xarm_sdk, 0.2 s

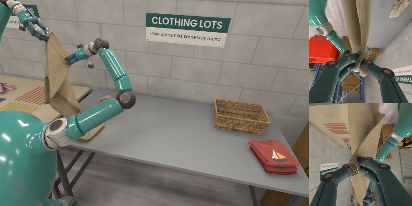R 395 -103 493, 1 90 -44, -100 1 -1, 0, tips 0 -15 145, 12 1 146, -12 0 146. L 395 -4 610, 2 -72 -70, 100 1 2, 0, tips 0 5 145, 12 -11 147, -12 -12 146. Base. Camera -439 -762 828, 84 17 -52, 22 -97 4
right.set_servo_cartesian([394.6, -103.1, 493.4, -178.1, 63.9, -88.6])
right.set_gripper_position(0)
right.move_thumb(0.0, -15.1, 145.3)
right.move_index(11.5, 0.9, 146.5)
right.move_middle(-11.5, -0.3, 146.3)
left.set_servo_cartesian([395.0, -4.4, 609.9, 178.6, 45.7, 89.3])
left.set_gripper_position(0)
left.move_thumb(0.0, 4.7, 144.8)
left.move_index(11.5, -10.6, 147.2)
left.move_middle(-11.5, -11.6, 146.2)
base.move(0.0, 0.0, 0.0)

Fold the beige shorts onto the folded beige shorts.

right.set_servo_cartesian([394.5, -103.2, 493.4, -178.1, 63.8, -88.7])
right.move_thumb(0.0, 11.8, 130.9)
right.move_index(11.5, -19.7, 134.4)
right.move_middle(-11.5, -20.2, 134.6)
left.set_servo_cartesian([395.0, -3.4, 611.0, 178.6, 45.8, 89.3])
left.move_thumb(0.0, -19.1, 129.9)
left.move_index(11.5, 11.7, 136.3)
left.move_middle(-11.5, 8.5, 136.8)
base.move(0.0, -0.1, 0.0)
